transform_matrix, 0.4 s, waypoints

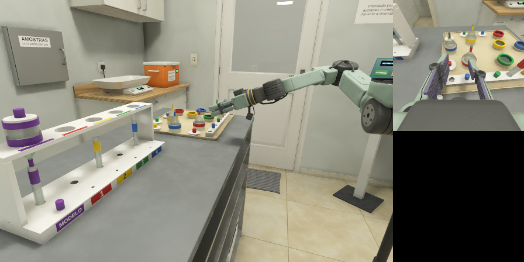R 796 46 121, 89 20 -41, 22 -98 0, 42. Base. Camera 301 870 343, 56 -77 -32, -81 -59 2
matrix: 0.398 0.215 0.892 0.796 0.090 -0.977 0.196 0.046 0.913 0.002 -0.408 0.121; gripper: 0.042
base: 0.000 0.000 0.000

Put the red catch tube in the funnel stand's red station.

matrix: 0.402 0.133 0.906 0.793 0.056 -0.991 0.121 -0.060 0.914 0.002 -0.406 0.116
